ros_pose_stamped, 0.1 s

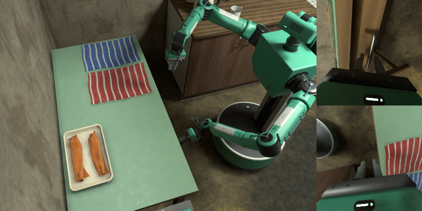R 686 -193 994, 14 2 -99, 99 -2 14, 23. L 754 175 722, 86 0 -51, -51 -2 -86, 32. Base. Camera 1138 868 2139, -20 -57 -80, -95 30 2
right_pose: {position: {x: 0.6860, y: -0.1931, z: 0.9944}, orientation: {x: 0.713, y: 0.698, z: 0.058, w: 0.042}}
right_gripper: {position: 0.0227}
left_pose: {position: {x: 0.7541, y: 0.1750, z: 0.7221}, orientation: {x: -0.621, y: 0.609, z: -0.350, w: 0.348}}
left_gripper: {position: 0.0324}
base: {forward: 0.0000, left: 0.0000, turn_left: 0.000}

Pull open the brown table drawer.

right_pose: {position: {x: 0.6860, y: -0.1931, z: 0.9945}, orientation: {x: 0.713, y: 0.698, z: 0.058, w: 0.042}}
left_pose: {position: {x: 0.7564, y: 0.1750, z: 0.7209}, orientation: {x: -0.621, y: 0.607, z: -0.354, w: 0.347}}
left_gripper: {position: 0.0293}
base: {forward: 0.0001, left: 0.0000, turn_left: 0.000}
